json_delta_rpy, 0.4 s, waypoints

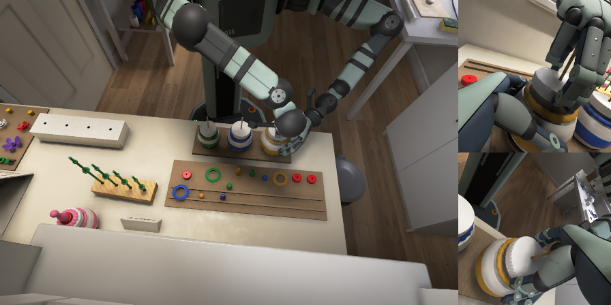R 467 40 865, 0 0 -100, -82 57 0, 62, tips 13 4 105, 20 79 106, 5 79 105, -9 37 46. L 468 48 817, -16 -94 -31, -98 17 -1, 81, tips 12 15 101, 17 -89 104, 3 -90 105, -10 -89 102. Base. Camera 817 -226 1478, -45 14 -88, 25 97 2

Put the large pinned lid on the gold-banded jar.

{"right": {"position": {"x": 0.5, "y": -0.2, "z": 0.4}, "rotation": {"roll": 0.0, "pitch": -0.1, "yaw": -0.1}, "grip": 0.59, "thumb": {"thumb_x": 0.5, "thumb_y": 17.8, "thumb_z": -0.8}, "index": {"index_x": -0.7, "index_y": -9.2, "index_z": 0.3}, "middle": {"middle_x": -0.5, "middle_y": -10.3, "middle_z": -0.8}, "ring": {"ring_x": 0.0, "ring_y": 0.0, "ring_z": -0.1}}, "left": {"position": {"x": -0.8, "y": -0.2, "z": -0.1}, "rotation": {"roll": 0.0, "pitch": 0.0, "yaw": -0.1}, "grip": 0.91, "thumb": {"thumb_x": 0.9, "thumb_y": -42.3, "thumb_z": 2.5}, "index": {"index_x": -0.5, "index_y": 23.6, "index_z": 3.6}, "middle": {"middle_x": 0.0, "middle_y": 12.9, "middle_z": 1.0}, "ring": {"ring_x": -0.1, "ring_y": 6.0, "ring_z": 2.1}}}
